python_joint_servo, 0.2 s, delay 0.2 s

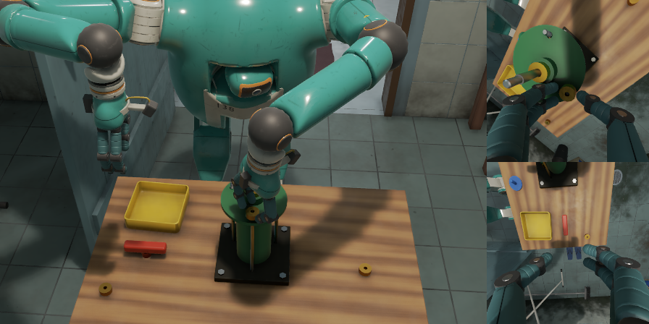R joints 131 78 -79 99 -69 101 -122, 503 -240 304, 1 0 -100, 99 -11 1, 46, tips 0 -32 146, 12 31 147, -12 31 147. L joints 135 37 -99 65 -52 85 82, 559 9 210, -18 -10 -98, 83 51 -21, 26, tips 0 22 145, 12 -22 146, -12 -21 146. Torso joints 373. Base. Camera 1347 -26 1049, -74 1 -67, 3 100 -1
right.servo_j([2.291, 1.356, -1.377, 1.721, -1.199, 1.755, -2.125])
right.gripper.move(0.046)
right.move_thumb(0.000, -0.032, 0.146)
right.move_index(0.012, 0.031, 0.147)
right.move_middle(-0.012, 0.031, 0.147)
left.servo_j([2.353, 0.654, -1.729, 1.132, -0.908, 1.481, 1.430])
left.gripper.move(0.026)
left.move_thumb(0.000, 0.022, 0.145)
left.move_index(0.012, -0.022, 0.146)
left.move_middle(-0.012, -0.021, 0.146)
torso.move(0.373)
base.move(0.000, 0.000, 0.000)

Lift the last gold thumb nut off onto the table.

right.servo_j([2.291, 1.355, -1.377, 1.721, -1.199, 1.755, -2.124])
right.move_index(0.012, 0.032, 0.146)
left.servo_j([2.322, 0.505, -1.642, 0.956, -1.059, 1.705, 0.520])
left.gripper.move(0.031)
left.move_thumb(0.000, 0.025, 0.146)
left.move_index(0.012, -0.024, 0.146)
left.move_middle(-0.012, -0.023, 0.147)
